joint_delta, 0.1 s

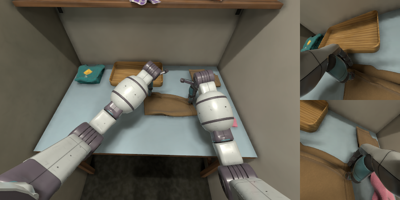R joints 33 13 -13 92 5 -89 29, 717 -220 834, -19 6 -98, 94 -29 -20, 26, tips 21 35 153, 30 81 154, 6 81 154. L joints 47 12 -39 81 5 -95 69, 754 72 836, -14 -10 -98, -78 -60 18, 25, tips 21 -35 153, 30 -81 154, 6 -81 154. Torso joints 554. Base. Camera 123 6 1529, 63 5 -78, 8 -100 0

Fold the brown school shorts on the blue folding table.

R494501498508493507504501t500499500i500500500m500500500 L497501495506490503506499t500500500i500500500m500500500 B500500500
